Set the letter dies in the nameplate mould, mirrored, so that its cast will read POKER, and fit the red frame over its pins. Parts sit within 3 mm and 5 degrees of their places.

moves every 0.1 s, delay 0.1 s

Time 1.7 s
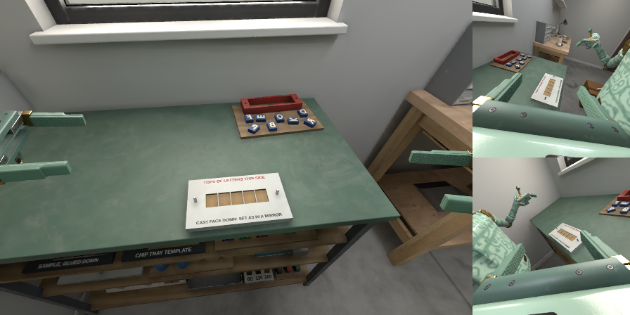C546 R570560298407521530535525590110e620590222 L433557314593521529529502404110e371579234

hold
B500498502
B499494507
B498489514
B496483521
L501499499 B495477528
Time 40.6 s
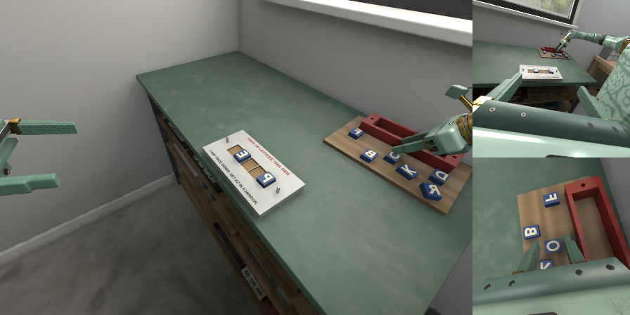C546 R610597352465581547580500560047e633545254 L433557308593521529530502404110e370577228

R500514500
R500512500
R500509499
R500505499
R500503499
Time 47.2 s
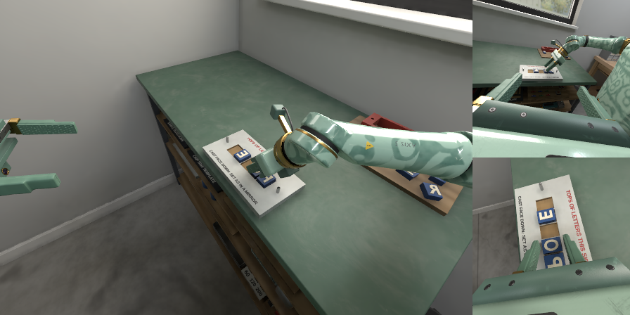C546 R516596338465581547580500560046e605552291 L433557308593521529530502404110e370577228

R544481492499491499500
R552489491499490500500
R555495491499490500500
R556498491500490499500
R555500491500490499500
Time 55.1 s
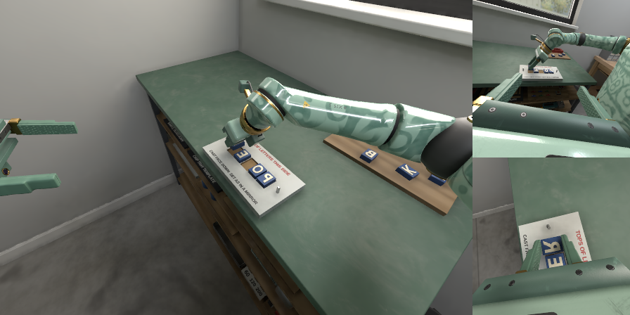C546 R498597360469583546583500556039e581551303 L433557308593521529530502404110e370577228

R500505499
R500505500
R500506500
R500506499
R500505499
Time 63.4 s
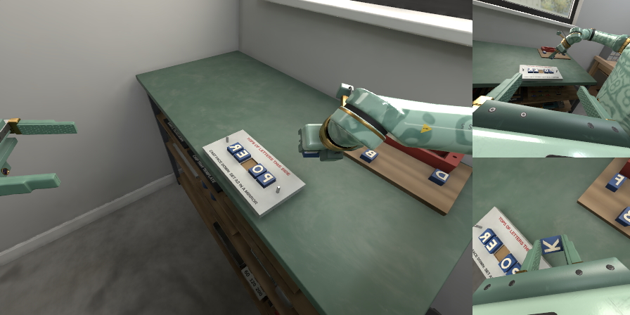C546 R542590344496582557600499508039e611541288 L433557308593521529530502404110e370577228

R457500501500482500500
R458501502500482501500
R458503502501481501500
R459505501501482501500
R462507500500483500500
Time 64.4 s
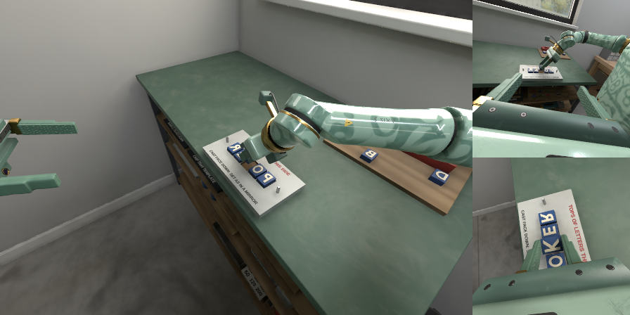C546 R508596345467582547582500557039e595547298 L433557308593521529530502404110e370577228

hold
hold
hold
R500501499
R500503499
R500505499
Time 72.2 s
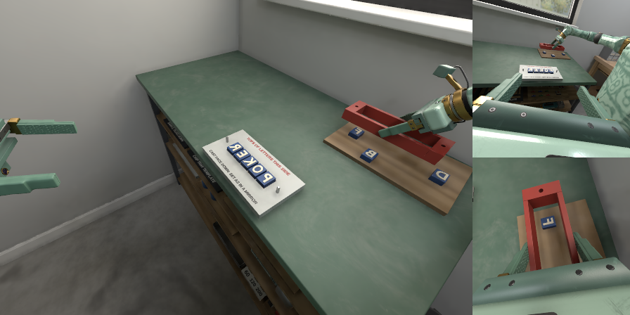C546 R601589363463578549580500560080e629544264 L433557308593521529529502404110e369577228

R446499488500500500500
R446498489500501500500
R446499489
R446499489
R446499489500500501500
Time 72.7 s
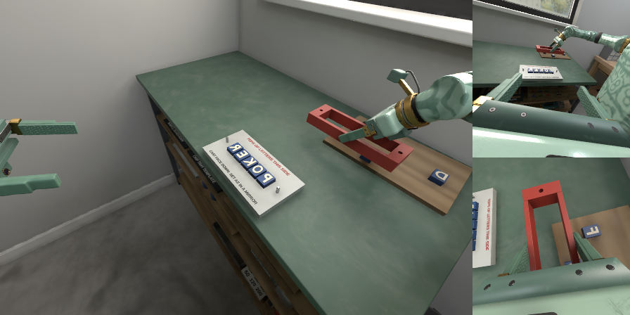C546 R575589358464579550581500559080e628544266 L433557308593521529530502404110e370577228

R447498489
R447498489e485498522
R446499489500501501500e482498525
R447499489
R446499489
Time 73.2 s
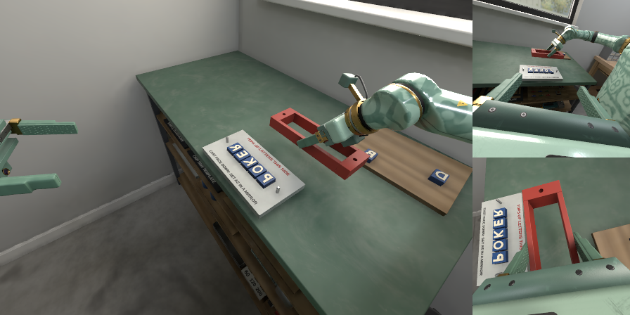C546 R546589353464578550581500558080e621544277 L433557308593521529530502404110e370577228

R446499488501500500500
R447500488
R451501490
R457503491500500501500
R467505493e474501516
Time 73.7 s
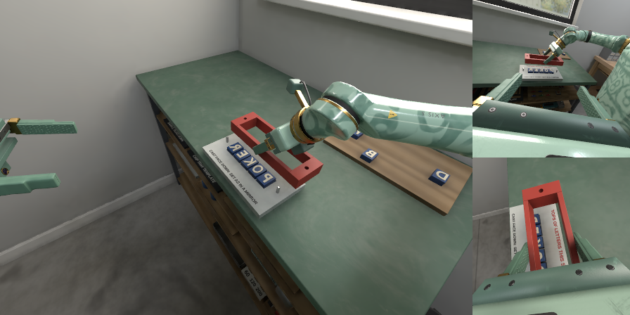C546 R518589347464578551582500557080e605545292 L433557308593521529530502404110e370577228

R479506495500500500500
R490505497500500500500
R497505498
R500502499
R501500499
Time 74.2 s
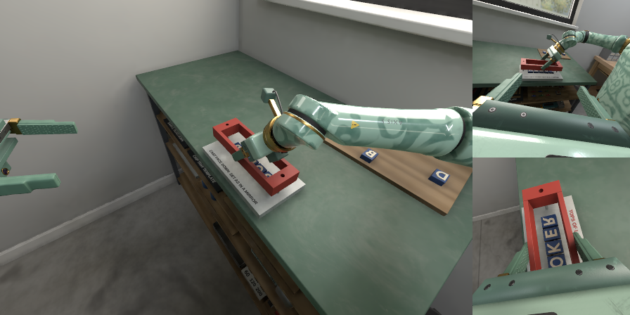C546 R508593345464578551582500557080e597546297 L433557308593521529530502404110e370577228

hold
R500499500
R500499500
hold
R500499499
R500501499
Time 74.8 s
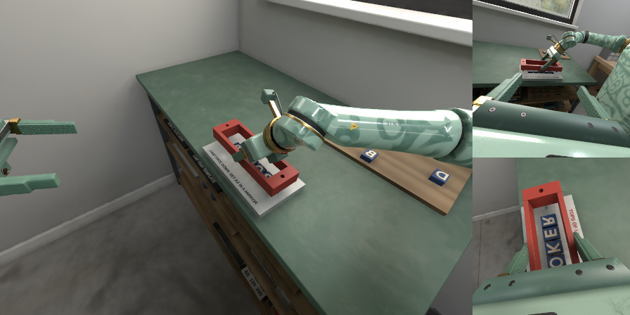C546 R508593346464578551582500557080e597547297 L433557308593521529530502404110e370577228

R499503499500501499500
R499504500
R499505500
R501505499
R501505499
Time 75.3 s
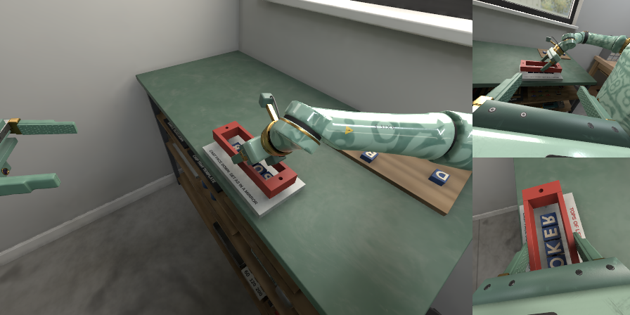C546 R507596346466579551583499556080e596547297 L433557308593521529530502404110e370577228

R501505499
R500505499
R500504500
R500504500
R500505499
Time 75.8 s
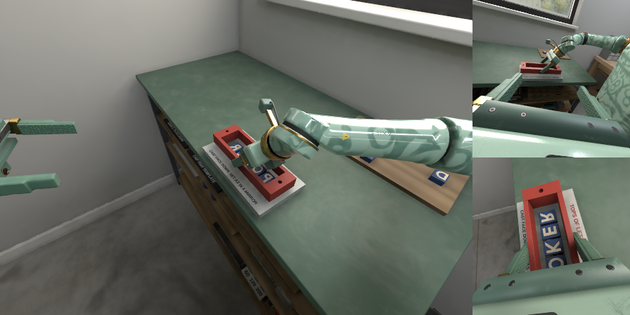C546 R507599346466579551583499556080e596550297 L433557308593521529530502404110e370577228

R500504499
R500503499
hold
hold
R500500499500500500510
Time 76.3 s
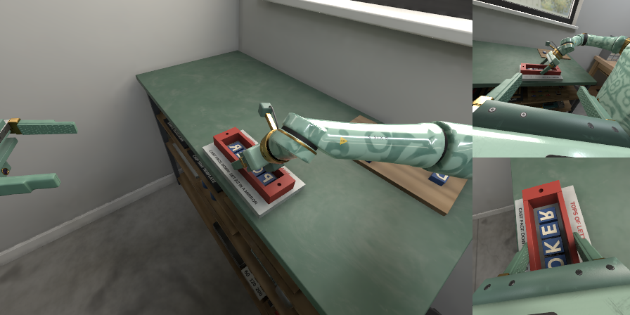C546 R507601345465579551583499556080e596551297 L433557308593521529530502404110e370577228

hold
hold
R501496500
R501491500
R502482498
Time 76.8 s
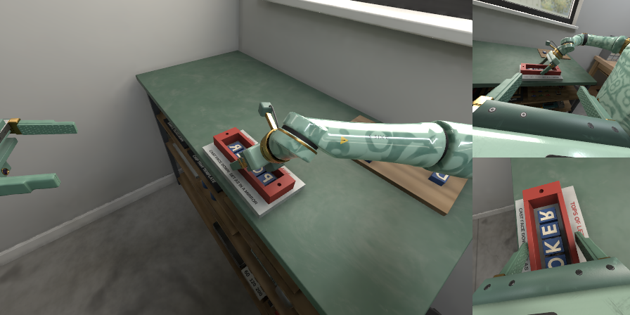C546 R507599346465579551582499557090e596550297 L433557308593521529530502404110e370577228

R504473494
R508465487
R512459480
R517460474
R520464470e522475485
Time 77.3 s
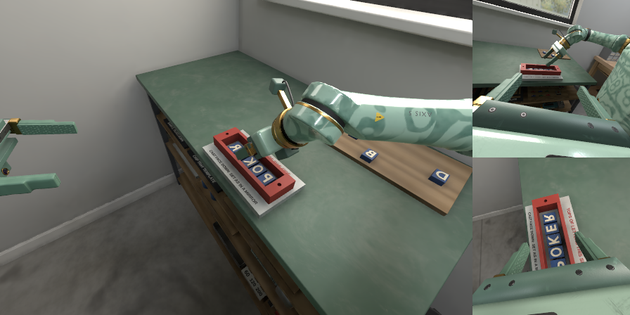C546 R512581338465578551583499556090e602540294 L433557308593521529529502404110e370577228

R519472472
R515481478
R509490487
R504496494
hold
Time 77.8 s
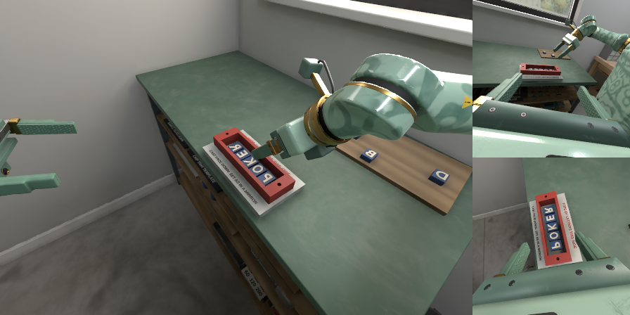C546 R519572328465579551583500556090e609534288 L433557308593521529530502404110e370577228

hold
hold
hold
hold
hold
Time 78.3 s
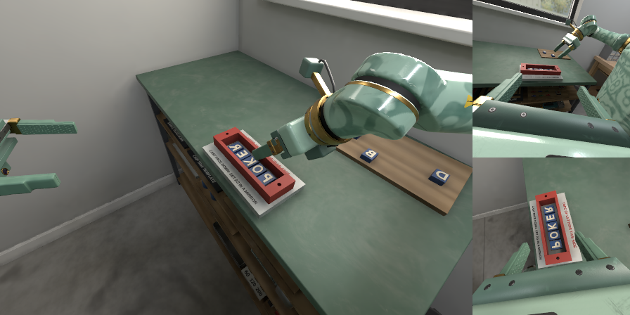C546 R519572328465579551582500557090e609533288 L433557308593521529530502404110e370577228

hold
hold
hold
hold
hold
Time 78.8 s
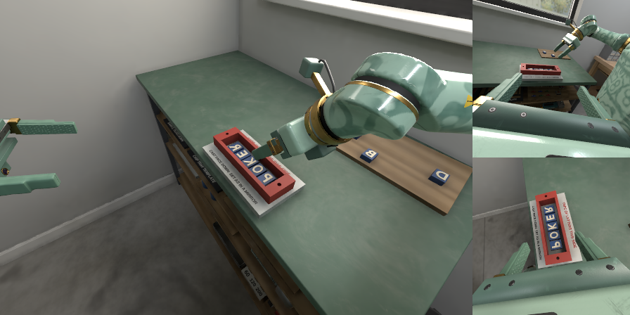C546 R519572328465579551582500557090e609533288 L433557308593521529530502404110e370577228

done
